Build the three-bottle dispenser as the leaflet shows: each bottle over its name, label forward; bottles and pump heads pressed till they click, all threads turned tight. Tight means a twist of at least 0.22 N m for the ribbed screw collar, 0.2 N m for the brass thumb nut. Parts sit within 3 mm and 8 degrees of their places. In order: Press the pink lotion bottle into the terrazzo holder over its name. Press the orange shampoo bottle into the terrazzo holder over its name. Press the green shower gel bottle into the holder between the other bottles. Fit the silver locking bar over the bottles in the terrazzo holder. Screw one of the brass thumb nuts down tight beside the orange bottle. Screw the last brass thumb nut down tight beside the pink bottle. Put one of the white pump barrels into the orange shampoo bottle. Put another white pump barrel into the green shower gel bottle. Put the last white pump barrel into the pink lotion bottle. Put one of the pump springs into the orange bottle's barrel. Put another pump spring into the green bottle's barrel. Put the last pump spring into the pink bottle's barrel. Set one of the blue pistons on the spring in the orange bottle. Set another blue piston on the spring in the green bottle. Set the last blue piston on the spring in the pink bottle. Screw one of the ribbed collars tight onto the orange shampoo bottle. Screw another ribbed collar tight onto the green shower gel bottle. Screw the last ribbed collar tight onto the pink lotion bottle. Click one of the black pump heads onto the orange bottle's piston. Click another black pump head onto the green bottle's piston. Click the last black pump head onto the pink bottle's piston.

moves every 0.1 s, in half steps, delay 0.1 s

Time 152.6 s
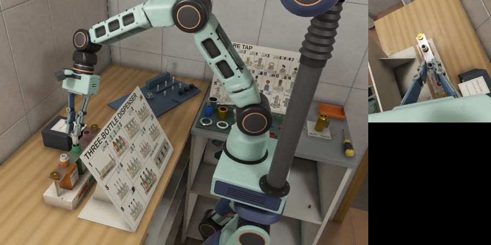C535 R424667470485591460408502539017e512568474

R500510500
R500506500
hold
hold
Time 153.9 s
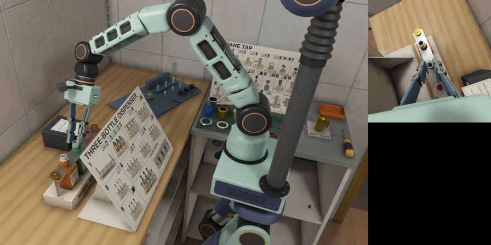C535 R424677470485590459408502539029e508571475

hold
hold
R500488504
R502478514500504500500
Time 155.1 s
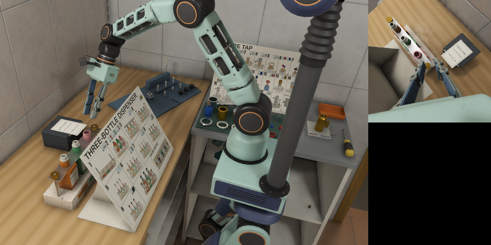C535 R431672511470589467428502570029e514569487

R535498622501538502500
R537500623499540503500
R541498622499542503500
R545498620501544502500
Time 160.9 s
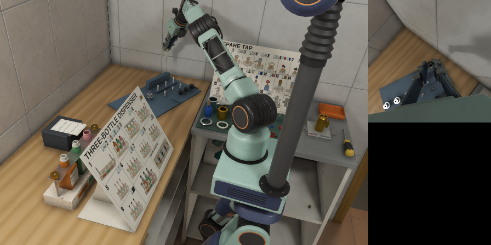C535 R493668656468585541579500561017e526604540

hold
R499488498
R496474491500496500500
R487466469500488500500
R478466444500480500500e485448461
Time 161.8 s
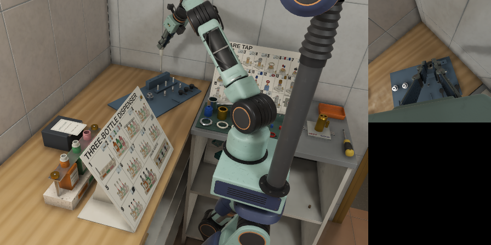C535 R485659634458585532560500580017e524584524

R454486383497456499500
R453486381497456499500
R453484381497456499500
R454484383497456499500
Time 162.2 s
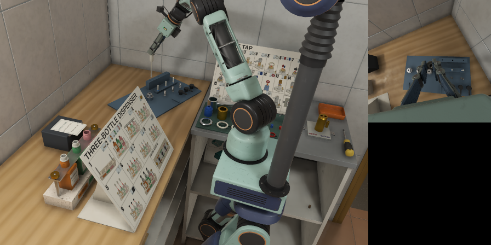C535 R476657612451585519536500593017e525575514

R454486383497456499500
R456486382497456499500
R454484383498456501500
R454484383498456501500
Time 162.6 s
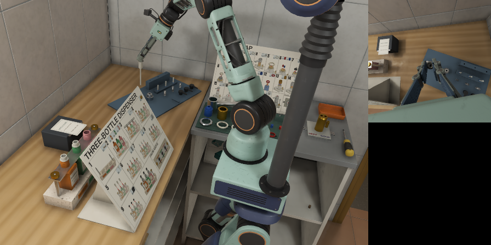C535 R466653586447585502504500600017e528568504

R454486383499456498500
R455486380499456498500
R456484382498458501500
R456484382498458501500
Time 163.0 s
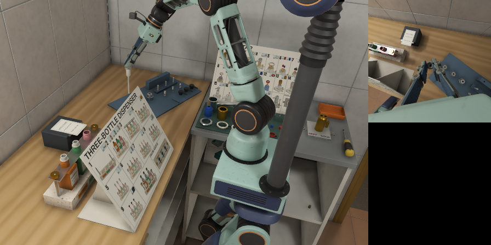C535 R456650560450585485471500596017e530563496

R454484383497456499500
R453484381497456499500
R456484382498456501500
R459484383500458500500
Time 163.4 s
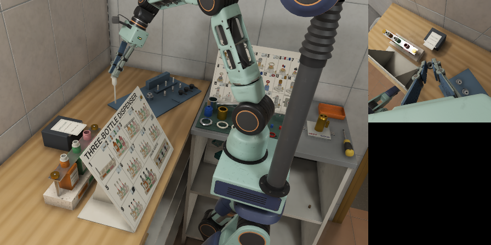C535 R446646534457585469442501582017e529562490

R456486382500458500500e476504475
R454486383498458501500e470508476
R457486388498458501500
R462486396498462501500
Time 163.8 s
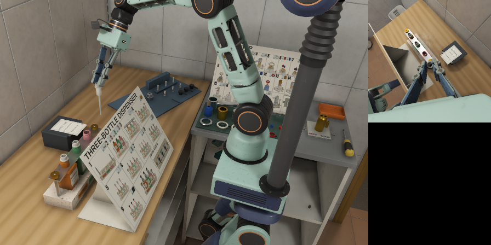C535 R435643505471585456417500556017e523563484

R469496417498470501500
R478508442498478501500
R489528468498488501500
R496546491
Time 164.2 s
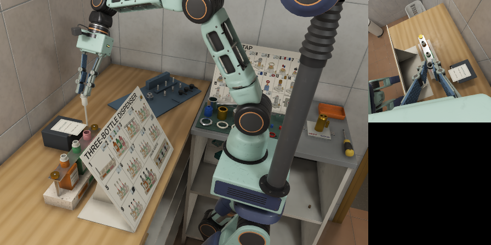C535 R430642490481585451408501538017e518565482

R500558500
R501562502
R500562500
R500558500
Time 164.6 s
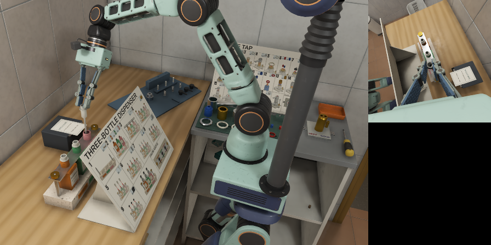C535 R429654489481584450407501537017e516567483

R500548500
R501536502
R500522500
R500512500
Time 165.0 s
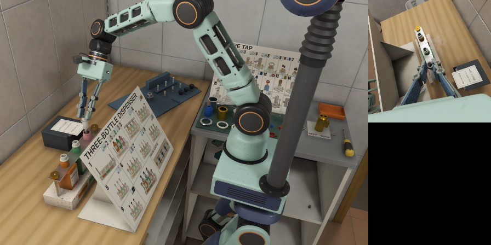C535 R429665489481585450407501537017e513569484

hold
hold
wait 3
R500502500
R502504499502500499500
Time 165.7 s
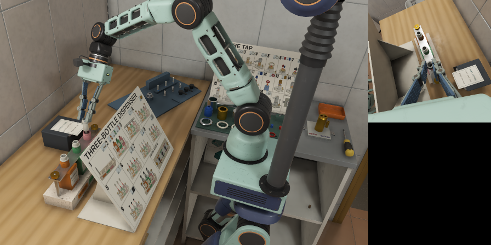C535 R429666489481585450407501537017e512570485

R502506499
R500508500
R500510500
R500510500
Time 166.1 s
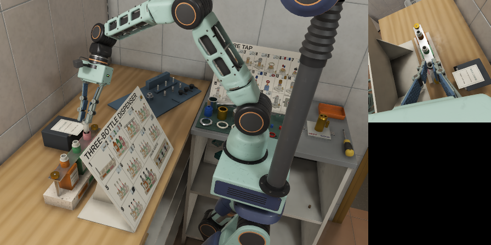C535 R429668488481585451407501537017e512570484

hold
hold
hold
R500508500
R500518500
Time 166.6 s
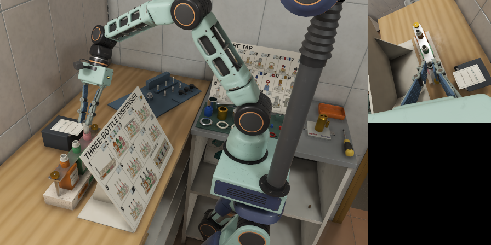C535 R429669488481585451407501537017e512570485

R500526500
R500528500
R500526500
R500522500500500500512
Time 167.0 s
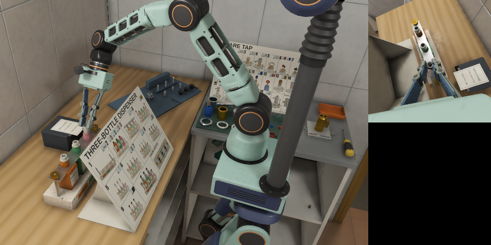C535 R429674488481585451407501537017e510572485

hold
hold
hold
hold
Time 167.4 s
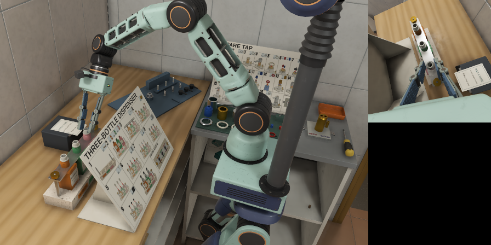C535 R429677488481585451407501537029e509573486

hold
R502490504
R503482512
R504486535502500499500
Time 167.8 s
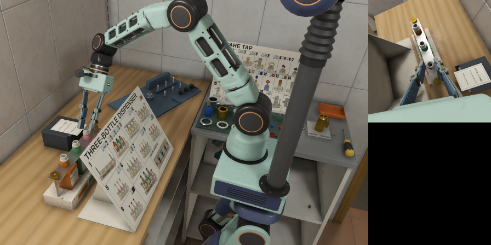C535 R429675489481585451407501537029e509572486

R506498560506500498500
R513510586507502497500
R521516604509502496500
R530518616511502495500
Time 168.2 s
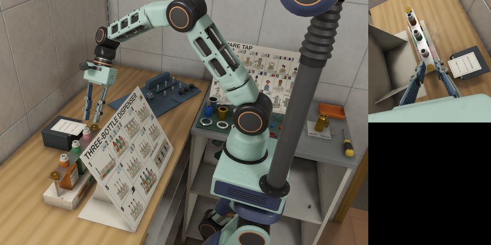C535 R433676507483588456407501538029e508575492

R535522618511502495500
R540522615513502495500
R542520613513502495500
R547520610513502495500
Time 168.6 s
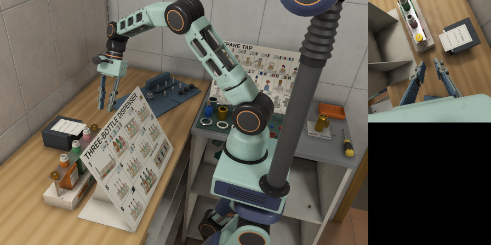C535 R440680529485592463408501539029e507579498

R552520611516502496497
R553520610516502496500
R553518608515502494500
R555520609515502494500
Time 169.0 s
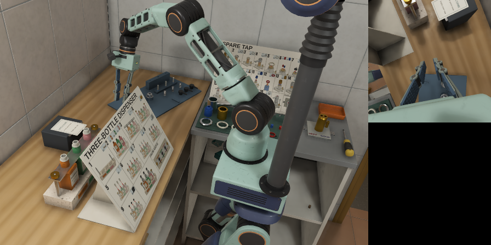C535 R451684553489595472408501540026e508583507

R555520609515502494500
R556518606515502494500
R557520608517502493500
R556520606515502494500
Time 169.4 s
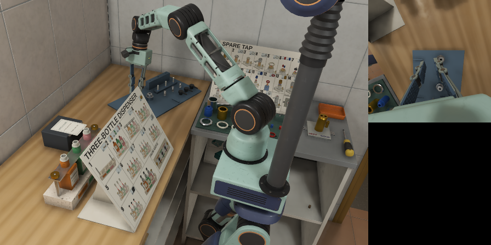C535 R465689580494599484409501542026e510592518

R558520606515502494500
R564522605515502494500
R566520598514502496500
R565518587514502496500
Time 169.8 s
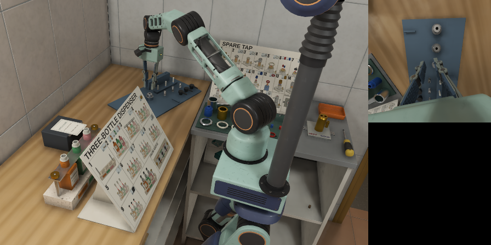C535 R477693600498600492410501543026e512599527

R565518577511502495500
R556520554507500497500
R544524536506500498500
R528524521
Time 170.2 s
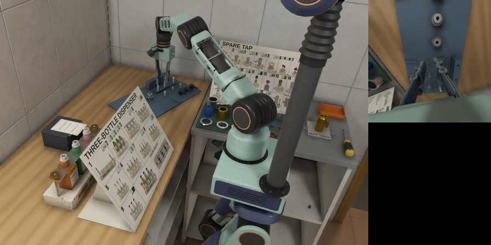C535 R490697615500600498410501543026e517605534

R514524512
R504520505
R500512500
hold
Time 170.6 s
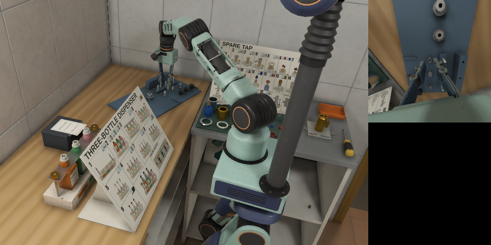C535 R493702617501600499410501544026e518608537

hold
hold
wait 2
R500510500
R500520500
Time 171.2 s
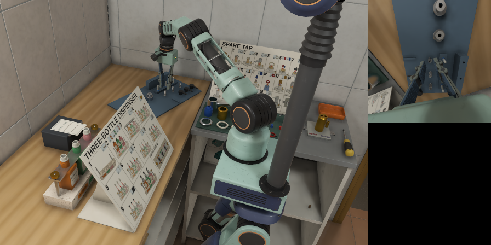C535 R493702617501600500410501544026e518608536

R501524502501502502500
R501522502
R500516500
R498510501
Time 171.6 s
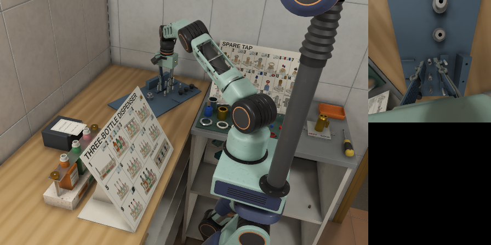C535 R493707617500600500410500544026e518610537

R500504500
hold
R500500500
hold
R500500500500500500474
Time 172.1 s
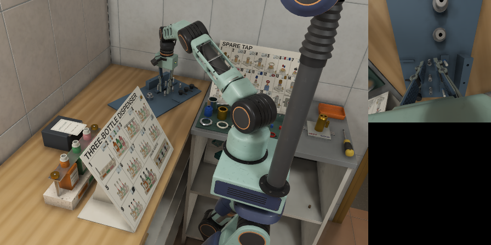C535 R493708617500600500410500544026e518610537

hold
hold
hold
hold
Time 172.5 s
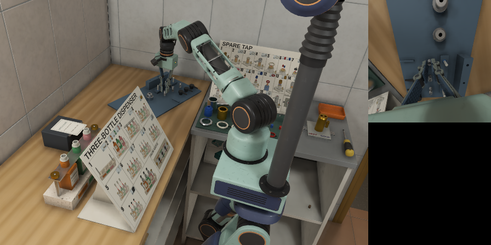C535 R493708617500600500410500544012e518610537

hold
R500492500
R500480500
R500470500e494490492
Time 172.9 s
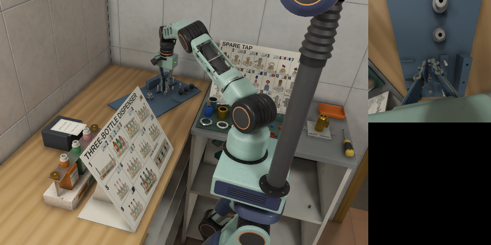C535 R493707617500600500410500544011e518610537

R500468500e496490491
R497472499
R500482500
R500490500
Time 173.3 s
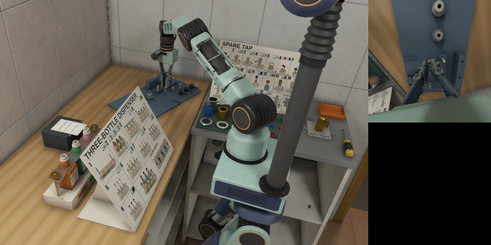C535 R493700617500600500410500544011e517607536

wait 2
R500500500
hold
R496496495
R491490489
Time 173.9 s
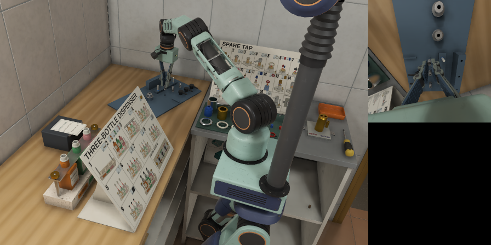C535 R493699617500600500410500544011e518606535

R477480473
R465468454
R451454436
R443446422499498498500
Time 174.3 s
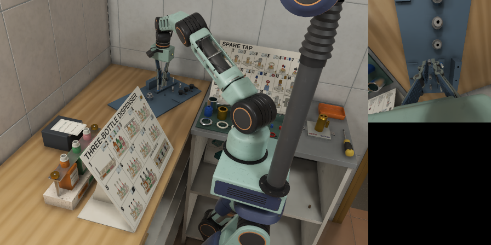C535 R487694610500600501410499544011e515601531

R438446411
R438450407
R441454403
R443460402
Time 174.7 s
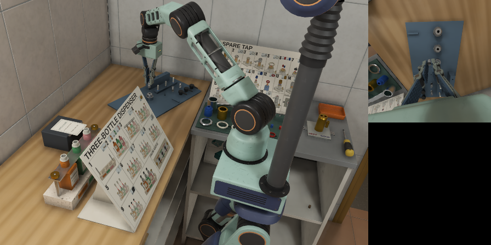C535 R472682587500600501410500544011e510585512

R444464400
R447468396
R449470396
R450474393500498500500
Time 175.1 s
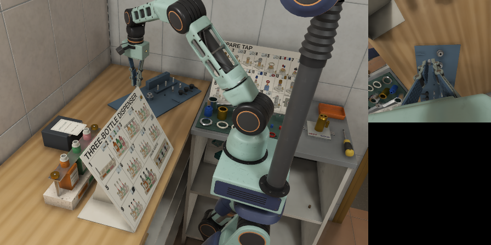C535 R460674565500600501410500544011e509577496

R451476390
R451478390
R452478392497500499500
R452478392497498499500
